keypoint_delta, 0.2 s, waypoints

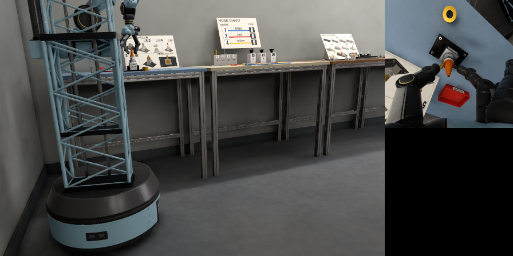R -427 -79 2053, -1 100 0, -64 0 -77, 38, tips 0 -33 176, 30 124 157, 0 29 178, -30 125 157. Base. Camera 922, -1 24 97, 100 4 0

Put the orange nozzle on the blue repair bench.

R500505500493500492507500509t500506500i500500501m500494500r500500501
